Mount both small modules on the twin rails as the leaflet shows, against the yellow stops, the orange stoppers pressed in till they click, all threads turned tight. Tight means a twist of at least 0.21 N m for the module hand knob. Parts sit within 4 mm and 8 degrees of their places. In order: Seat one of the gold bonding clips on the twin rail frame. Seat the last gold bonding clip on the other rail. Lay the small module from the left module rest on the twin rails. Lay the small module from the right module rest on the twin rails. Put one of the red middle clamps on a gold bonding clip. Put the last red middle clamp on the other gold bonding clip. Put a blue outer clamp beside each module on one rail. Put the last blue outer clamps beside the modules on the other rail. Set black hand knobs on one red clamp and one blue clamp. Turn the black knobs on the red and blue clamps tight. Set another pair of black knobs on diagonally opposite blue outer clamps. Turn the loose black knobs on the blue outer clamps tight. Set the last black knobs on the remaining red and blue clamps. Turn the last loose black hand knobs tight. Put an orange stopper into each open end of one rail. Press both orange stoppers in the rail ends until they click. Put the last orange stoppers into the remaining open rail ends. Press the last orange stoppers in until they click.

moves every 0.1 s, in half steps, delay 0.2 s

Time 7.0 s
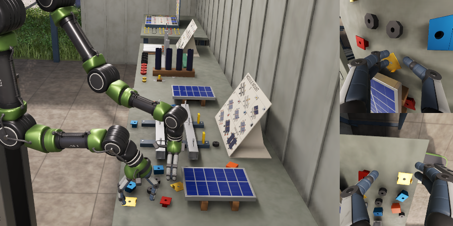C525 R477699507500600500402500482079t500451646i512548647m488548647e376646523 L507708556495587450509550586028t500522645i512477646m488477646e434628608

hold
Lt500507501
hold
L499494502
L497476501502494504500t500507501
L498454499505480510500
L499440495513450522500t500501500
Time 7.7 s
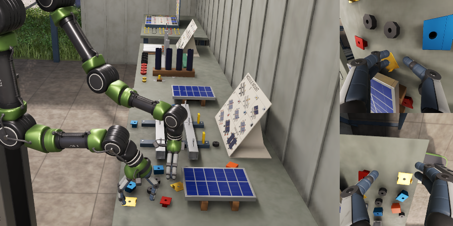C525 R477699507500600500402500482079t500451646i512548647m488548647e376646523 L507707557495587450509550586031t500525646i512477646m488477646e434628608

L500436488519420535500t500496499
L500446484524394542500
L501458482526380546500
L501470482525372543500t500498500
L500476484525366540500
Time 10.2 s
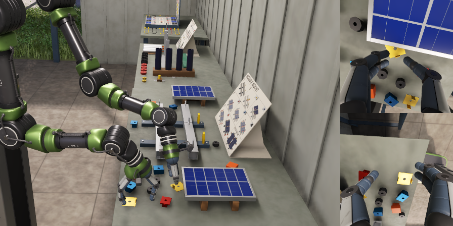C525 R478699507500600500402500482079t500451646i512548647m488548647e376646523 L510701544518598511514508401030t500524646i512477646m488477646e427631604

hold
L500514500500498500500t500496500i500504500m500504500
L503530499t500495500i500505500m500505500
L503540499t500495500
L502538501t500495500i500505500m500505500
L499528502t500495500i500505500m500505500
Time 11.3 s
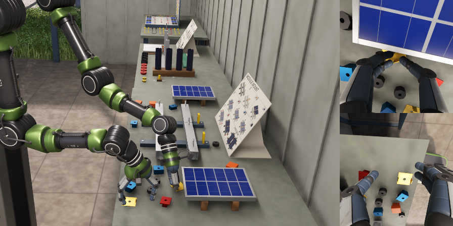C525 R478699507500600500402500482079t500451646i512548647m488548647e376646523 L510709544518598511515508402011t500514646i512486647m488486647e429629603

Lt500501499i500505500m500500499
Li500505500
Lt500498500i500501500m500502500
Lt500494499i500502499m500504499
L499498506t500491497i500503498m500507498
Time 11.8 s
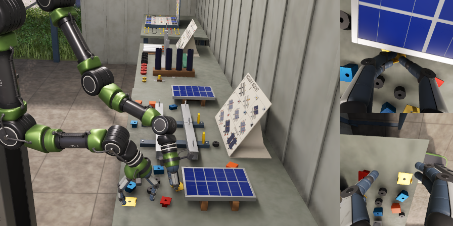C525 R478699507500600500402500482079t500451646i512548647m488548647e376646523 L510709544518598511515508402007t500514645i512494647m488486646e429629603

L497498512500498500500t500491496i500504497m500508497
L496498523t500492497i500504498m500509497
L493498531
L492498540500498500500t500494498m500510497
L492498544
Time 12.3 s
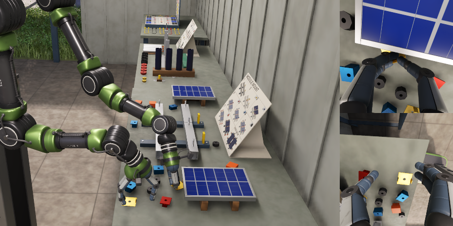C525 R478699507500600500402500482079t500451646i512548647m488548647e376646523 L510709545517598511516509402001t500510644i512497644m488486647e429630604

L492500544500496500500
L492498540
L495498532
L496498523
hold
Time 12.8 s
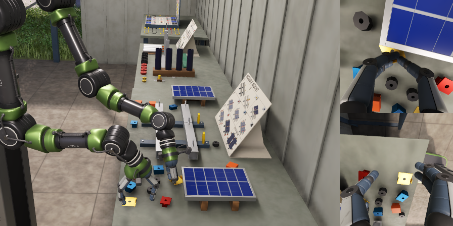C525 R477699507500600500402500482079t500451646i512548647m488548647e376646523 L509709554517598511518508402001t500510645i512498644m488486647e424634609

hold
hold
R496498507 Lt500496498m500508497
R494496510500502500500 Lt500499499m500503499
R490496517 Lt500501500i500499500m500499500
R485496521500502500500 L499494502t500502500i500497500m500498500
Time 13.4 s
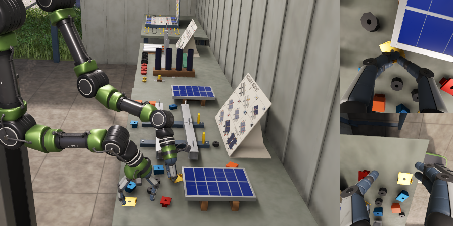C525 R477699508500600500402500482079t500451646i512548647m488548647e376646523 L509709556517598512518509402001t500510645i512498644m488486647e423635611

R481498528500504500500 L499472502t500503500i500496500m500496500
R478498533 L499442502500506500500t500504500i500495501m500496500
R477500538501504498500 L498404503500530496500t500512501i500483502m500489500
R477500538500504500500 L497382505501558491500t500520500i500475502m500483499
R478500533 L498390508505592484500t500526500i500469501m500477499
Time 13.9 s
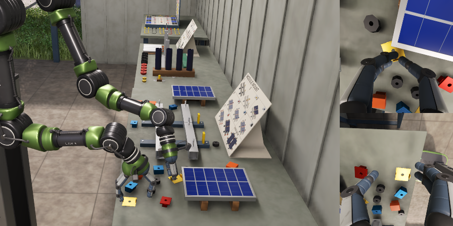C525 R475698512500600500401500484079t500451646i512548647m488548647e372646524 L509705556517598512517509402008t500514645i512495644m488483647e422635611

R481500528500504500500 L499412509510616476500t500526500i500469501m500475499
R484502523 L499442509516632470500t500518500m500483499
R490502517 L500462507524636468500i500487500m500491500
R494502510 L499476506532634466500
L499484506539632463500
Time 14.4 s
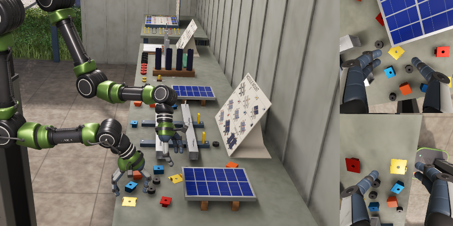C525 R471699519500600500401500487079t500451646i512548647m488548647e367646524 L509685557534594500456516411072t500545646i512458647m488455647e422637614

L499492506546630462500t500501500
L499498506553628462500
L499502506560626466500
L499506506564624471500
L500510504568622476500
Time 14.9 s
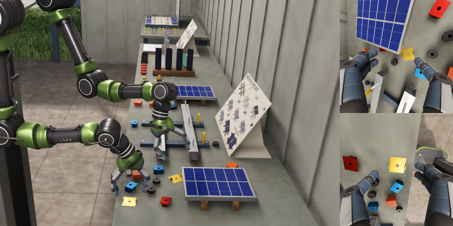C525 R470699520500600500401500487079t500451646i512548647m488548647e366646524 L510682559551584483415552502079t500549646i512453647m488452647e422636611

L501512505571622482500
L501514505573622488500
L503514507572624497500
L503518507570626504500
L503520507567626510500
